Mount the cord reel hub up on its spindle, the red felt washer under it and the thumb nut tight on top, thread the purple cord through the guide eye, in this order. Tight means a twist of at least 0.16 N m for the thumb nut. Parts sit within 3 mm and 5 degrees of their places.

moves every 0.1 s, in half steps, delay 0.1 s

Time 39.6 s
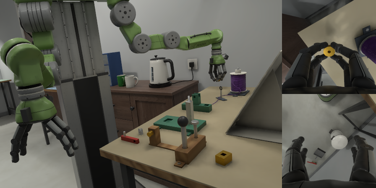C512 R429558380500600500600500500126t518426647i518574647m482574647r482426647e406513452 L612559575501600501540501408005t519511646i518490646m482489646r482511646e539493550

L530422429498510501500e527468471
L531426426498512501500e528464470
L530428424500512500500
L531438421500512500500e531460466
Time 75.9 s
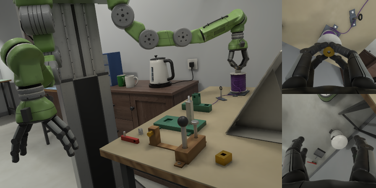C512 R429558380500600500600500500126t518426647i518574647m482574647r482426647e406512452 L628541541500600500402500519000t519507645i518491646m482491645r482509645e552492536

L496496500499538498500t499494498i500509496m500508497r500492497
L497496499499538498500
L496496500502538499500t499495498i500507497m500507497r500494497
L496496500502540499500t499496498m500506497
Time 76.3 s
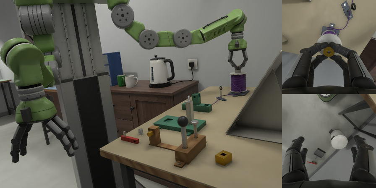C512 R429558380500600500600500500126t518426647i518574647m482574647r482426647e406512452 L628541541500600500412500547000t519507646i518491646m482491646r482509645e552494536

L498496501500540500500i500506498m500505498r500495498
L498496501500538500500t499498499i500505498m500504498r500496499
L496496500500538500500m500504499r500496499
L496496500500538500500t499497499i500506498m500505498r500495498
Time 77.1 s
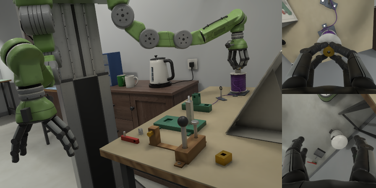C512 R429558380500600500600500500126t518426647i518574647m482574647r482426647e406512452 L628541541500600500454500589001t519508646i518490646m482490646r482509646e552495536

L497496499500538500500i500504498
L496496500500538500500m500503499
L497498502500538500500t499498499i500503499r500498499
L497496502500540500500m500502499
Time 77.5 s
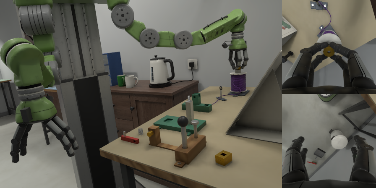C512 R429558380500600500600500500126t518426647i518574647m482574647r482426647e406512452 L628541541500600500482500598002t519508646i518490646m482490646r482509646e553496536

L496496500500540500500i500503499
L496498500500538500500t499497499
L496496500500538500500
L496496500500540500500m500502499r500497499
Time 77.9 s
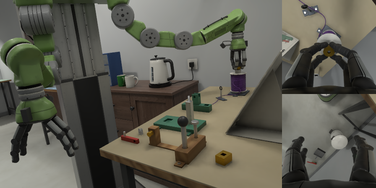C512 R429558380500600500600500500126t518426647i518574647m482574647r482426647e406512452 L628541541500600500512500599002t519507646i518490647m482491646r482510646e553496536

L496496500500538500500
L496496500499528498500t499499500m500501500
L496496500501518497500i500503499r500498499
L497496502502516499500t498500500m500499500
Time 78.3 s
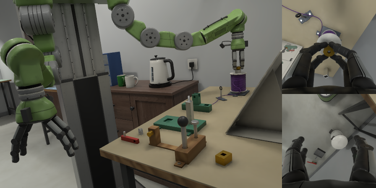C512 R429558380500600500600500500126t518426647i518574647m482574647r482426647e406512452 L628541540500600500535500594001t520506646i518489647m482492646r482510646e553497536

L497496502500514500500t498501500i500502499m500498500r500499500
L496496500500514500500
L496496500500514500500r500499500
L497498502500498500500
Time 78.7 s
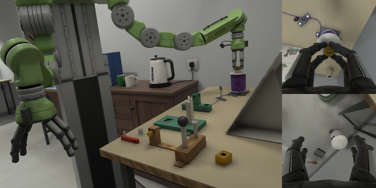C512 R429558380500600500600500500126t518426647i518574647m482574647r482426647e406512452 L628541540500600500544500590002t520506646i518488647m482493645r482511647e553497536

L497496502m500497501
hold
hold
hold
L496496500500508500500
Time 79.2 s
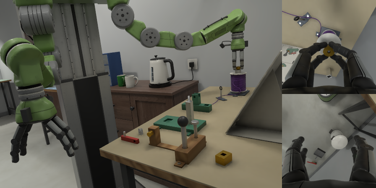C512 R429558380500600500600500500126t518426647i518574647m482574647r482426647e406512452 L628541541500600500542500591002t520506646i518488647m482492645r482511646e553497536

L496496500500514500500m500499500
hold
hold
L497496502499512498500m500498501
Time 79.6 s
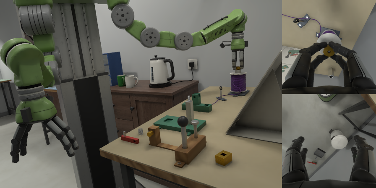C512 R429558380500600500600500500126t518426647i518574647m482574647r482426647e406512452 L628541540500600500547500589002t520506645i518488647m482492645r482511647e553497536

L497496502499518498500
L496496500500514500500
hold
hold
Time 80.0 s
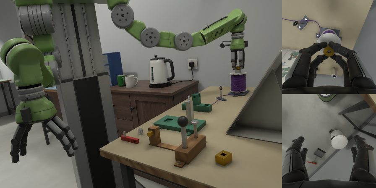C512 R429558380500600500600500500126t518426647i518574647m482574647r482426647e406512452 L628541540500600500554500584002t521506645i518488647m482492646r482511647e553498536

L497496502500510500500
L497496502500518500500t498502501m500497501
L497496502500514500500
hold
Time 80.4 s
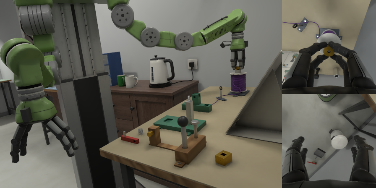C512 R429558380500600500600500500126t518426647i518574647m482574647r482426647e406512452 L628541540500600500560500580002t521505645i518487647m482492646r482511647e553497536

Lr500499500
hold
Li500502500m500497501
Lt498511504i500494502m500491503r500508502
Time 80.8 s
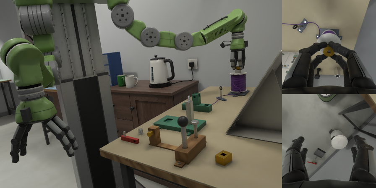C512 R429558380500600500600500500126t518426647i518574647m482574647r482426647e406512452 L628541541500600500560500580002t520506646i518488647m482489647r482512647e553497536

Lt499527508i500477505m500473506r500525505
Lt499548507i500454504m500459505r500546504
Lt499550499i500455500m500449498r500551498
Lt499537495i500460495r500537495
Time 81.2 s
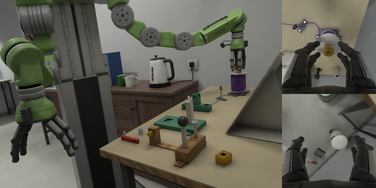C512 R429558380500600500600500500126t518426647i518574647m482574647r482426647e406512452 L628541541500600500561500579067t519541654i518458653m482459653r482543653e553497536

Lt499524493i500476494m500475494r500523494
Lt500510497
Lt500505498
Lt500502499
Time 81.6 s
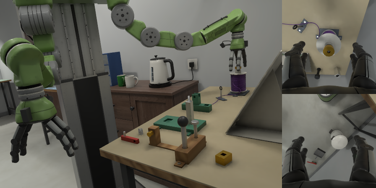C512 R429558380500600500600500500126t518426647i518574647m482574647r482426647e406512452 L628540541500600500561500579126t518572647i518427647m482427647r482573647e553497536

Lt500502499
L497496499t500496500i500503500m500502500r500497500
L494478499500498500500t500487500i500508500m500508500r500492500
L487460494500492500500t500488500i500512500m500511500r500488500
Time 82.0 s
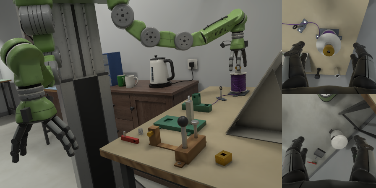C512 R429558380500600500600500500126t518426647i518574647m482574647r482426647e406512452 L628540540500600500561500579126t518571647i518428647m482428647r482572647e553497536

L467460478500470500500t500491499i500511499m500510499r500489499
L446466463500448500500t500495499i500511499m500510499r500489499
L426476450500428500500t500495500i500511500m500510500r500489500
L412488440500416500500t500495500i500513500m500511500r500487500
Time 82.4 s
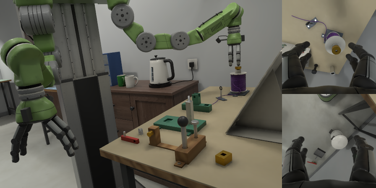C512 R429558380500600500600500500126t518426647i518574647m482574647r482426647e406512452 L620532535501600500536499593099t518558646i518443646m482441647r482557646e548496534

L409508439499412503500t500495500i500513498m500512500r500487499
L413532441498412504500t500493500i500512494m500511498r500488495
L425560448498420504500t500492500i500513488m500511493r500487489
L436580455498430504500t500492500i500512486m500512487r500487485
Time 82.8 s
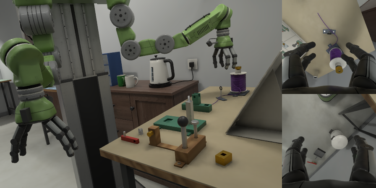C512 R429558380500600500600500500126t518426647i518574647m482574647r482426647e406512452 L601536522502600500471500596076t518551646i518459643m482455646r482542644e530498528

L448594462499442503500t500491496i500504493m500512486r500496493
L456600471498452501500t500491492i500503495m500504493r500497494
L462598477498460501500t500491489m500503495r500499498
L468590480500468500500t500490489i500500499m500499500r500500499
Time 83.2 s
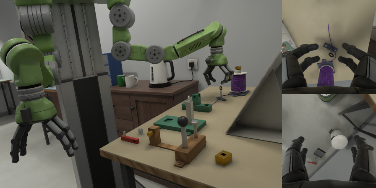C512 R429558380500600500600500500126t518426647i518574647m482574647r482426647e406512452 L590557514500600500434500575056t518539641i518467632m482467633r482533632e517509526

L477568486500476500500t500493498i500504499m500505498r500497499
L485546491500484500500t500502502i500501499m500501499r500499499
L491522496499492498500t500501499
Lt500500497i500502499m500501499r500498499
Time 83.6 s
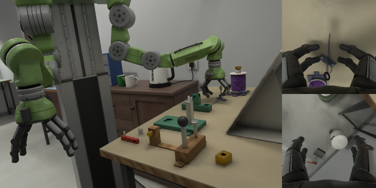C512 R429558380500600500600500500126t518426647i518574647m482574647r482426647e406512452 L586571511500600501423499564048t518534637i518470631m482470631r482530631e511516525

Lt500495496i500506498m500506498r500494498
Lt500498497i500500501m500501500r500499500
Li500498501m500498501r500502501e502456499
Lt500500498i500496501m500496501r500504501e502456499
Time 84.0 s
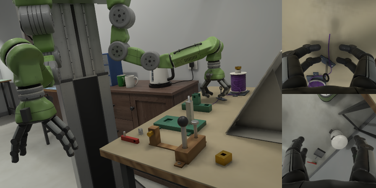C512 R429558380500600500600500500126t518426647i518574647m482574647r482426647e406512452 L586571511501600500423500563042t518531632i518472630m482472630r482528630e510516525

L500500500
hold
Le502456499
L499498503
Le502456499
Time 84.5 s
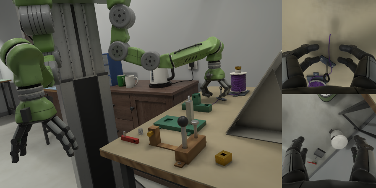C512 R429558380500600500600500500126t518426647i518574647m482574647r482426647e406512452 L586571511500600500423500563045t518531630i518469630m482469631r482531631e510517525

hold
L498508501t500493500i500505500m500505500r500495500
L498524501
L498536501i500505500m500505500r500495500
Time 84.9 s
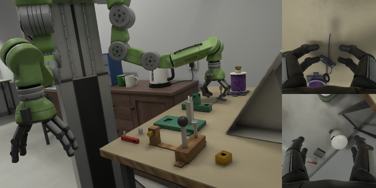C512 R429558380500600500600500500126t518426647i518574647m482574647r482426647e406512452 L586572511500600500423500563044t518530630i518470630m482469631r482530631e510517525

L498538501498500501500t500497500i500505500m500505500r500495500
L499526503i500505500m500505500r500495500
L498510501500500500500i500505500m500505500r500495500
Lt500499500i500505500m500504500r500496500
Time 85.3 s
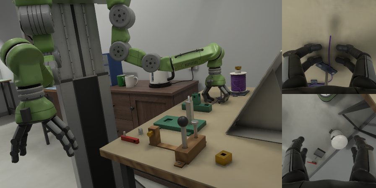C512 R429558380500600500600500500126t518426647i518574647m482574647r482426647e406512452 L586579511500600499423500563031t518523630i518476630m482476630r482524630e511519526

Lt500498501i500504501m500504501r500496501
Lt500497501i500504501m500504501r500496501
Li500504501m500504501r500496501
Lt500496500i500505500m500505500r500495500
